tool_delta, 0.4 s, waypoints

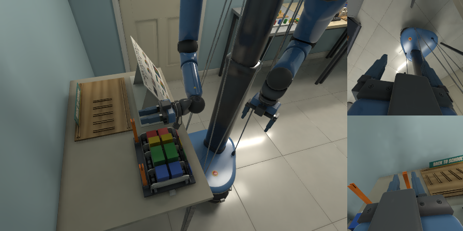R -105 575 488, -96 5 -28, -28 6 96, 34. L 360 608 503, 0 100 0, -74 0 67, 94. Base. Camera 762, 2 76 66, 100 -3 0

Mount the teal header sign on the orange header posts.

R553519533492467539497 L500500500 B500500500
